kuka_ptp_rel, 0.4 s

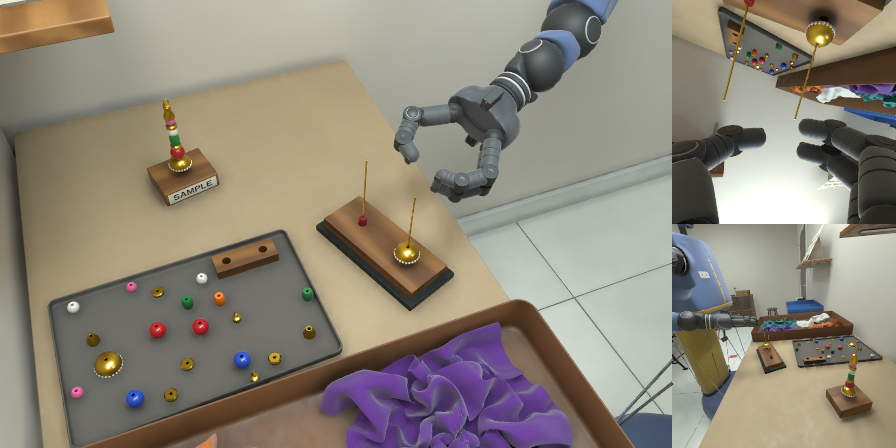R joints 43 91 -88 137 24 -6 -43, 596 -310 190, 79 58 -21, -62 76 -21, 35, tips 0 -32 158, 15 25 160, -15 26 160. Torso joints 705. Base. Camera 807 323 820, -9 -66 -75, -99 13 1

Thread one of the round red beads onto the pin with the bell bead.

PTP_REL {A1 10.26, A2 -2.44, A3 13.49, A4 1.87, A5 -34.89, A6 -10.01, A7 20.54}
GRIP(26.4)
SET_thumb({thumb_x 0.0, thumb_y 5.4, thumb_z 0.4})
SET_index({index_x 0.0, index_y -1.1, index_z -0.3})
